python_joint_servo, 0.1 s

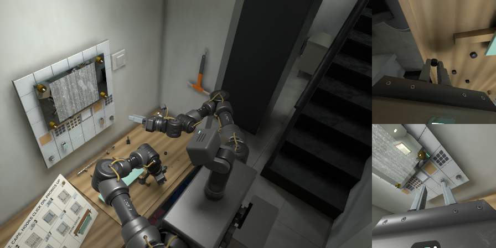R joints 84 58 -97 138 19 -64 -74, 579 -216 391, 96 26 -8, 17 -82 -54, 37. L joints 89 -18 -110 85 -52 4 -102, 371 -186 80, -13 -28 -95, 90 -44 1, 17. Torso joints 764. Base. Camera -57 506 1315, 31 -64 -70, -84 -54 12
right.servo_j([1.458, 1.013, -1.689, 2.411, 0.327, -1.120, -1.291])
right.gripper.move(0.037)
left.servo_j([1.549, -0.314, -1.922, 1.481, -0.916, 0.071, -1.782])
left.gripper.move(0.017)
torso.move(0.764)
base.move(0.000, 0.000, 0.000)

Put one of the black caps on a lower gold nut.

right.servo_j([1.455, 1.012, -1.687, 2.412, 0.329, -1.122, -1.294])
left.servo_j([1.657, -0.221, -1.873, 1.641, -0.937, 0.003, -1.755])
left.gripper.move(0.009)
